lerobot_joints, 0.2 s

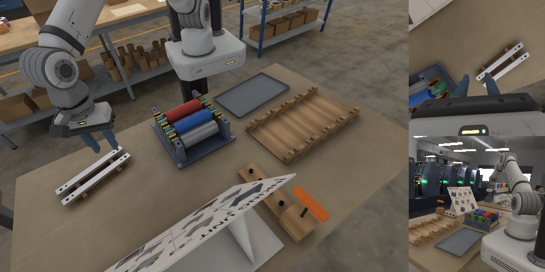R joints 41 47 71 0 63 -31, 562 -432 164, -1 0 -100, -17 -99 0, 36. Torso joints 568. Base. Camera 993 -272 552, -66 17 -73, 35 93 -9
{"j1.pos": 40.6, "j2.pos": 46.8, "j3.pos": 70.7, "j4.pos": -0.2, "j5.pos": 62.8, "j6.pos": -30.7, "grip.pos": 33, "t1.pos": 567.8, "forward.pos": 0.0, "left.pos": 0.0, "turn_left.pos": 0.0}

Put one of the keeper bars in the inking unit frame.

{"j1.pos": 42.4, "j2.pos": 48.1, "j3.pos": 68.8, "j4.pos": -0.2, "j5.pos": 63.4, "j6.pos": -23.0, "grip.pos": 33, "t1.pos": 567.8, "forward.pos": 0.0, "left.pos": 0.0, "turn_left.pos": 0.0}
